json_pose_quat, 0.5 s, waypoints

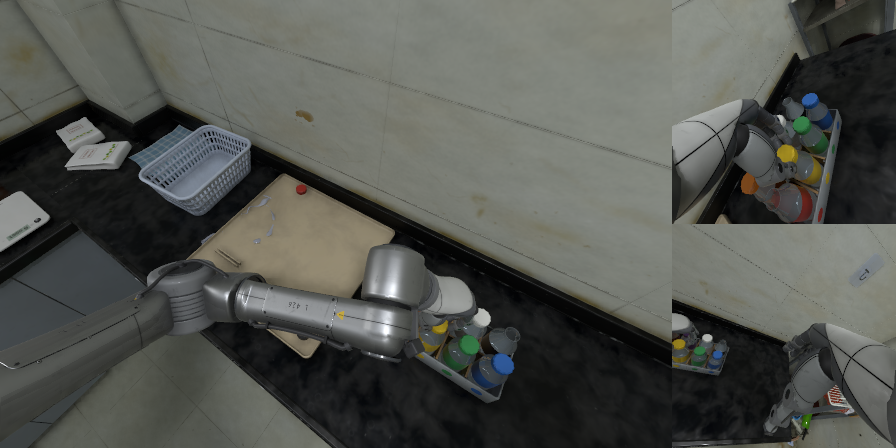R 631 -152 1206, 0 0 -100, 100 0 0, 104, tips 9 -10 133, 25 112 135, 7 113 135, -11 113 131. L 708 119 901, 1 -3 -100, -91 42 -2, 26, tips 15 -28 134, 25 -69 135, 7 -71 135, -11 -47 60. Base. Camera 451 71 1470, 33 50 -80, 81 -58 -3
{"right": {"position": [0.631, -0.152, 1.206], "rotation": [0.001, -0.707, -0.707, 0.001], "gripper": 0.104, "thumb": [0.009, -0.010, 0.133], "index": [0.025, 0.112, 0.135], "middle": [0.007, 0.113, 0.135], "ring": [-0.011, 0.113, 0.131]}, "left": {"position": [0.708, 0.119, 0.901], "rotation": [0.004, 0.539, -0.842, 0.014], "gripper": 0.026, "thumb": [0.015, -0.028, 0.134], "index": [0.025, -0.069, 0.135], "middle": [0.007, -0.071, 0.135], "ring": [-0.011, -0.047, 0.060]}, "base": [0.000, 0.000, 0.000]}

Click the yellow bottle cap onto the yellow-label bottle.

{"left": {"position": [0.708, 0.120, 0.883], "rotation": [0.003, 0.539, -0.842, 0.016], "gripper": 0.011, "thumb": [0.015, -0.055, 0.125], "index": [0.023, -0.057, 0.131], "middle": [0.006, -0.058, 0.129]}}
